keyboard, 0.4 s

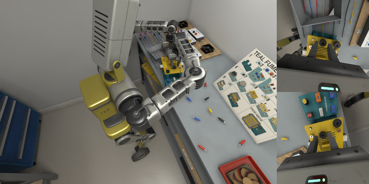R 186 671 652, 0 100 0, -100 0 -7, 34. L 161 670 772, 0 100 0, 100 0 7, 31. Base. Camera 1640, -9 83 55, 99 10 0

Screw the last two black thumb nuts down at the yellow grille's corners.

R> f11 w1 L> f11
